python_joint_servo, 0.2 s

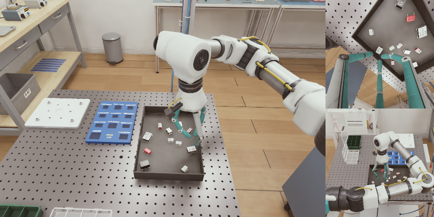R joints 91 76 -64 116 -79 115 -63, 371 -335 977, -13 -3 -99, 28 -96 0, 23, tips 0 -31 200, 10 6 199, -10 6 199. Torso joints 262. Base. Camera 452 94 1482, 3 -74 -67, -100 -4 1
arm.servo_j([1.580, 1.320, -1.125, 2.033, -1.375, 2.010, -1.099])
arm.gripper.move(0.023)
arm.move_thumb(0.000, -0.031, 0.200)
arm.move_index(0.010, 0.006, 0.199)
arm.move_middle(-0.010, 0.006, 0.199)
torso.move(0.262)
base.move(0.000, 0.000, 0.000)

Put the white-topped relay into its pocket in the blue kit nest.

arm.servo_j([1.564, 1.330, -1.131, 2.039, -1.387, 1.992, -1.107])
